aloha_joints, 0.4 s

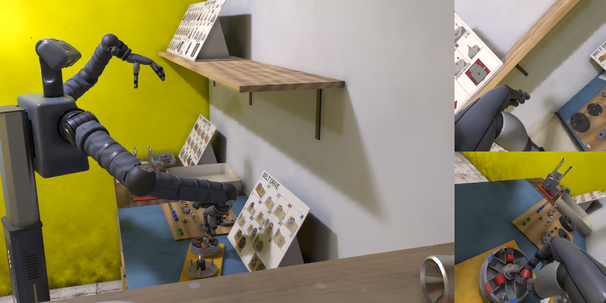R joints 19 70 -34 78 116 -70 -94, 424 -444 871, 1 3 -100, 18 98 4, 3, tips 15 33 125, 16 57 126, 7 44 64, -10 42 58, -21 41 53. L joints 110 37 -60 113 80 -92 48, 469 71 1373, 25 -6 -97, -85 46 -24, 96, tips 15 12 123, 21 -106 124, 4 -106 125, -13 -107 122, -28 -104 102. Torso joints 770. Camera -460 -1789 1609, 56 79 -26, 81 -58 -1
[1.923, 0.638, -1.043, 1.970, 1.398, -1.604, 0.837, 1.00, 0.015, 0.012, 0.123, 0.021, -0.106, 0.124, 0.004, -0.106, 0.125, -0.013, -0.107, 0.122, -0.028, -0.104, 0.102, 0.326, 1.230, -0.599, 1.357, 2.016, -1.228, -1.644, 0.03, 0.015, 0.033, 0.125, 0.016, 0.057, 0.126, 0.007, 0.044, 0.064, -0.010, 0.042, 0.058, -0.021, 0.041, 0.053, 0.770]

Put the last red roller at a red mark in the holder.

[1.922, 0.638, -1.043, 1.969, 1.398, -1.604, 0.837, 1.00, 0.015, 0.012, 0.123, 0.021, -0.106, 0.124, 0.004, -0.106, 0.125, -0.013, -0.107, 0.122, -0.028, -0.104, 0.102, 0.330, 1.225, -0.605, 1.359, 2.003, -1.226, -1.634, 0.00, 0.017, 0.043, 0.122, 0.018, 0.047, 0.123, 0.007, 0.044, 0.064, -0.010, 0.042, 0.058, -0.021, 0.040, 0.053, 0.770]
